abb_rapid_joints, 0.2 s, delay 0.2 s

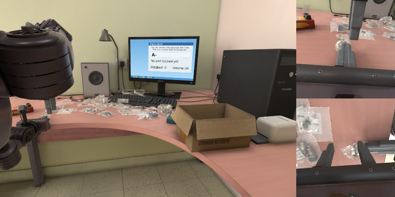R joints 106 -14 -131 43 -68 42 56, 607 23 38, 1 -1 -100, -100 -7 -1, 50. L joints 22 17 -77 98 76 -28 -171, 549 35 13, 100 6 -7, 7 -100 1, 0. Torso joints 540. Camera -236 -384 321, 96 -10 -26, -10 -99 1
T_ROB_R: MoveAbsJ [106.0,-14.2,-131.0,43.0,-68.3,42.0,56.0], vmax, fine, tool0;
T_ROB_R: g_MoveTo 50.0;
T_ROB_L: MoveAbsJ [22.4,16.8,-76.7,97.9,76.4,-28.5,-171.0], vmax, fine, tool0;
T_ROB_L: g_MoveTo 0.0;
Set_torso [539.6];

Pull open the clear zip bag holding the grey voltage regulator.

T_ROB_R: MoveAbsJ [105.6,-15.4,-132.0,42.4,-67.2,42.8,53.7], vmax, fine, tool0;
T_ROB_R: g_MoveTo 53.0;
T_ROB_L: MoveAbsJ [22.4,16.8,-76.6,97.8,76.3,-28.7,-171.0], vmax, fine, tool0;
